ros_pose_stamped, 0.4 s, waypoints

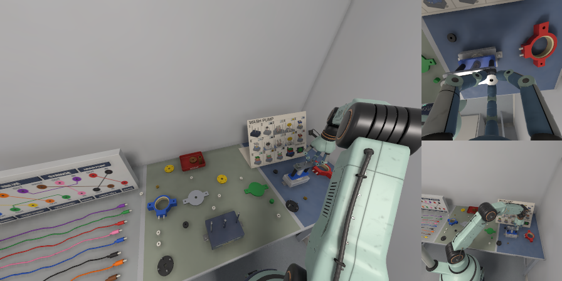R 352 -477 155, -1 0 -100, -64 -77 1, 20, tips 0 -18 146, 15 9 146, -15 9 146. Base. Camera 52 182 700, 73 -24 -64, -32 -95 0
pose: {position: {x: 0.3520, y: -0.4766, z: 0.1554}, orientation: {x: 0.941, y: -0.338, z: -0.006, w: 0.001}}
gripper: {position: 0.0198}
thumb: {thumb_x: 0.0000, thumb_y: -0.0181, thumb_z: 0.1458}
index: {index_x: 0.0151, index_y: 0.0087, index_z: 0.1462}
middle: {middle_x: -0.0155, middle_y: 0.0095, middle_z: 0.1462}
base: {forward: 0.0000, left: 0.0000, turn_left: 0.000}

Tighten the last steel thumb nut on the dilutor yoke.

pose: {position: {x: 0.3521, y: -0.4767, z: 0.1555}, orientation: {x: 0.700, y: -0.715, z: -0.005, w: 0.002}}
gripper: {position: 0.0051}
thumb: {thumb_x: 0.0000, thumb_y: -0.0107, thumb_z: 0.1423}
index: {index_x: 0.0042, index_y: 0.0024, index_z: 0.1403}
middle: {middle_x: -0.0052, middle_y: 0.0008, middle_z: 0.1401}
base: {forward: 0.0000, left: -0.0004, turn_left: 0.000}
